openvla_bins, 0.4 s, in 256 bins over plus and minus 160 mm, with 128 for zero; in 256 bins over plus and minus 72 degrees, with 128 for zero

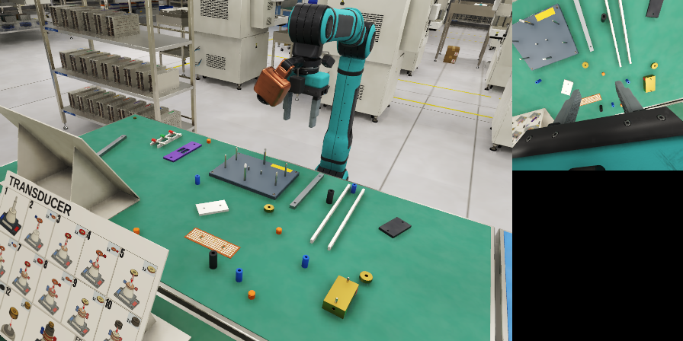R 110 -132 918, -5 86 50, 82 32 -48, 63. Camera 1460, 6 -86 -50

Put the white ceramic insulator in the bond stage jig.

40 138 148 127 147 139 146
